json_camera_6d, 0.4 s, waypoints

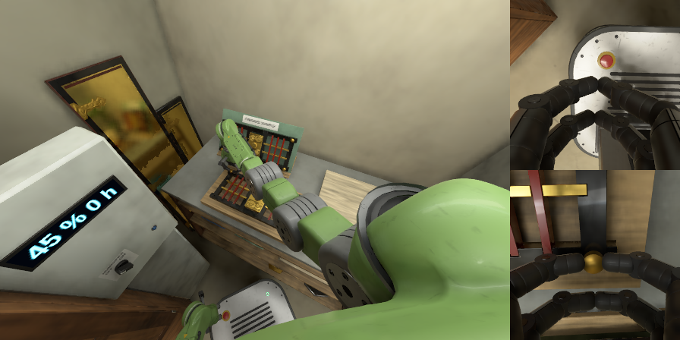R -114 -2 895, 0 64 77, -89 -34 29, 12, tips 19 -15 130, 18 13 131, -18 6 127, -18 -7 127. L -194 656 762, 0 64 77, 92 -29 24, 0, tips 18 9 146, 18 -4 146, -18 -6 146, -18 7 146. Base. Head -22 50. Camera 1497, 0 -64 -77
{"right": {"position": [-0.114, -0.002, 0.895], "rotation": [-0.446, 0.688, -0.572, -0.895, -0.342, 0.286], "gripper": 0.012, "thumb": [0.019, -0.015, 0.130], "index": [0.018, 0.013, 0.131], "middle": [-0.018, 0.006, 0.127], "ring": [-0.018, -0.007, 0.127]}, "left": {"position": [-0.194, 0.656, 0.762], "rotation": [-0.381, -0.712, 0.590, 0.925, -0.293, 0.243], "gripper": 0.000, "thumb": [0.018, 0.009, 0.146], "index": [0.018, -0.004, 0.146], "middle": [-0.018, -0.006, 0.146], "ring": [-0.018, 0.007, 0.146]}, "base": [0.000, 0.000, 0.000], "head": [-0.391, 0.879]}

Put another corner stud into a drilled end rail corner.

{"right": {"position": [-0.116, -0.002, 0.896], "rotation": [-0.446, 0.688, -0.572, -0.895, -0.343, 0.286], "gripper": 0.000, "thumb": [0.019, -0.009, 0.127], "index": [0.019, 0.003, 0.126], "middle": [-0.018, 0.003, 0.126], "ring": [-0.018, -0.004, 0.126]}, "left": {"position": [-0.194, 0.656, 0.762], "rotation": [-0.381, -0.712, 0.590, 0.925, -0.293, 0.243], "gripper": 0.000, "thumb": [0.018, 0.006, 0.145], "index": [0.018, -0.001, 0.145], "middle": [-0.018, -0.003, 0.144], "ring": [-0.018, 0.003, 0.144]}, "base": [0.000, 0.000, 0.000], "head": [-0.391, 0.879]}
